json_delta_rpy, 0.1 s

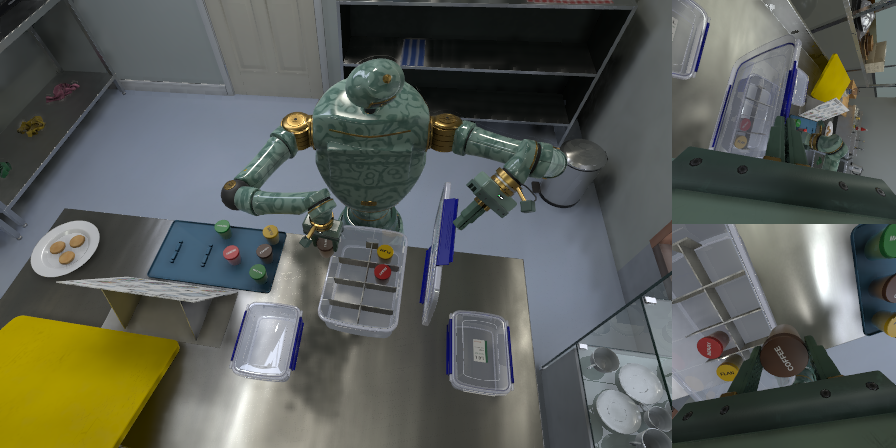R 433 -123 177, 0 -1 -100, -23 -97 1, 55. L 509 232 426, 41 -65 -64, -6 -72 69, 2. Base. Camera 1062 34 1204, -57 -10 -82, -9 99 -7

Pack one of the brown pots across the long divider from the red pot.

{"right": {"position": {"x": 4.7, "y": 25.1, "z": -0.5}, "rotation": {"roll": 0.1, "pitch": -0.1, "yaw": 2.0}, "grip": 0.43}, "left": {"grip": 0.00}}
